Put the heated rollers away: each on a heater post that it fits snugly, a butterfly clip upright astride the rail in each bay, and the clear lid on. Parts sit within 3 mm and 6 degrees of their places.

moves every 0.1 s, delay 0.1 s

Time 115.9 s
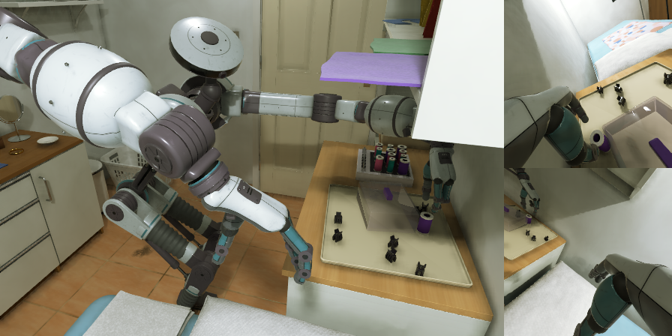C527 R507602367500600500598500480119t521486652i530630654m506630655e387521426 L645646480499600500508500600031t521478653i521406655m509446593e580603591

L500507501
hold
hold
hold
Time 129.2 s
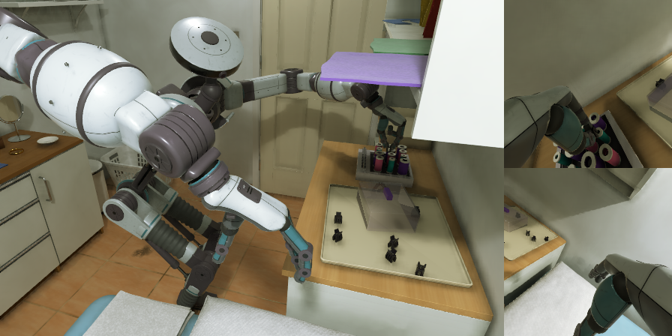C527 R507602367500600500598500480119t521486652i530630654m506630655e387521425 L644637581505600497404506528000t521455653i524428655m508445579e549596686

L489503558500497500500
L489507557500497500500
L489510557500497500500e461501531
L490515551500497500500
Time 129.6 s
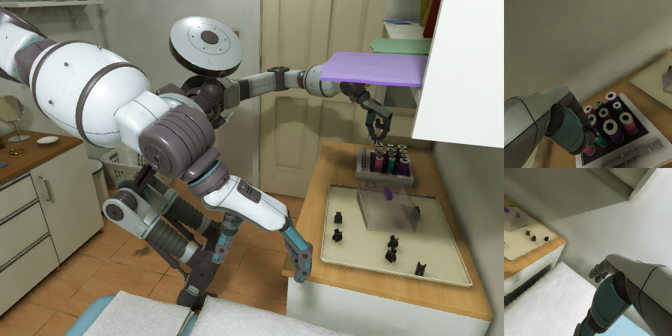C527 R507602367500600500598500480119t521486652i530630654m506630655e387521425 L640638601506600497403507524000t521455653i524428655m508445579e537598697

L492521542500497500500
L495526527500498500500
L498522514
L499517504
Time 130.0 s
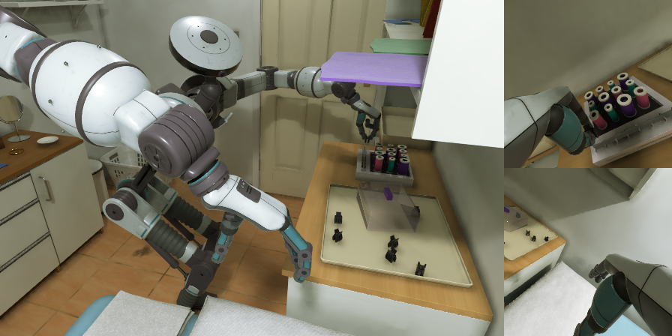C527 R507602367500600500598500480119t521486652i530630654m506630655e387521425 L636645618507600497402507520000t521455653i524428655m508445579e525599706

L500510500
L500506500
L500502500
hold
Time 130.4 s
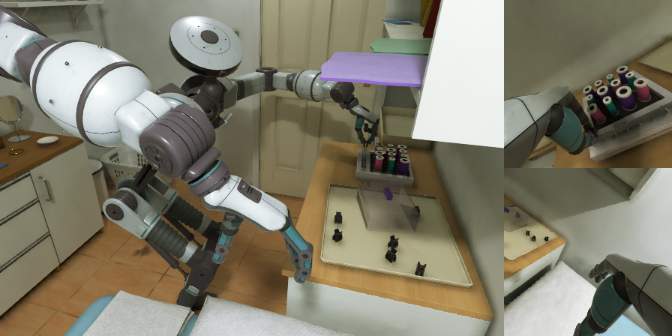C527 R507602367500600500598500480119t521486652i530630654m506630655e387521425 L636650619507600497402507520000t521455653i524428655m508445579e524600707

hold
hold
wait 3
L500504500499498499500
L500508500499497499500
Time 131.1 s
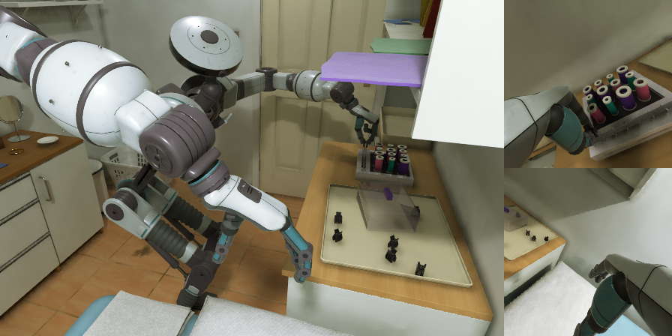C527 R507602367500600500598500480119t521486652i530630654m506630655e387521425 L636650619507600497402507520000t521455653i524428655m508445579e524600707

L500512500
L500512500
L500512500
L500511500t501492498i501508498
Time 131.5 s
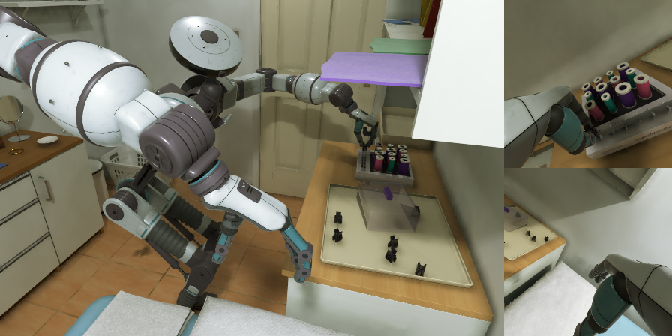C527 R507602367500600500598500480119t521486652i530630654m506630655e387521425 L636655619508600497402508518000t521455653i524428655m508445579e524601707

L500507500t500497499i500503499
L500504500t500501500i500499500
hold
Lt500501500i500499500
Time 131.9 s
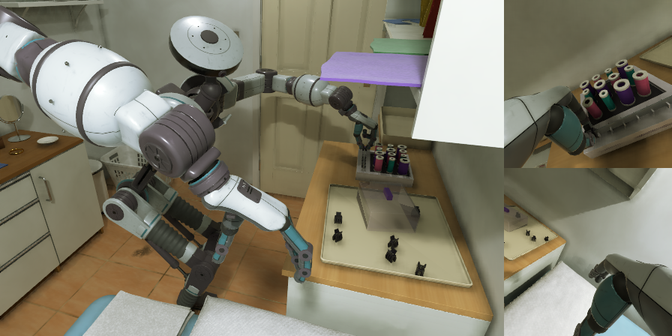C527 R507602367500600500598500480119t521486652i530630654m506630655e387521425 L636657619508600497402508518001t521457653i524427655m508445579e524602707

hold
Lt500503500i499497500
Lt500507500i499493500m500500502
Lt500508500i499493500m500503505
Lt501505500i500496500m500501508
Lt501501500i500499500m500500505
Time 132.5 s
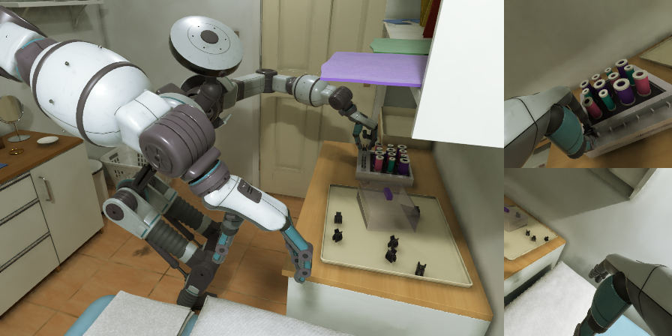C527 R507602367500600500598500480119t521486652i530630654m506630655e387521425 L636658619508600497402508518010t521464653i523420655m508446582e524602707

Lm500500503
L500493499t500503500i499497500m500500503
L500482499
L500470490m500500503e505490498
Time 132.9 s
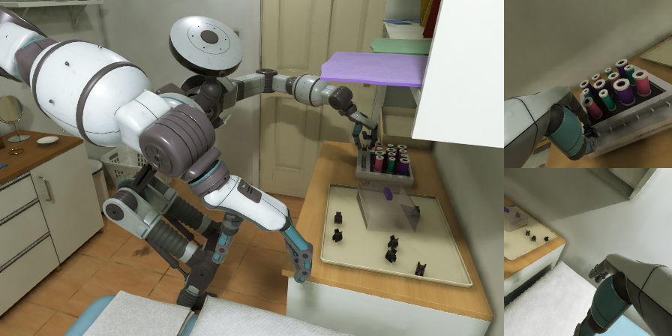C527 R507602367500600500598500480119t521486652i530630654m506630655e387521425 L636657619508600497402508518012t522465653i523418655m509447588e524602707

L498462476500501500500i500499500m500500503
L497464461500502501500
L497472450501503501500m500499502
L497483444501503501500e536494473
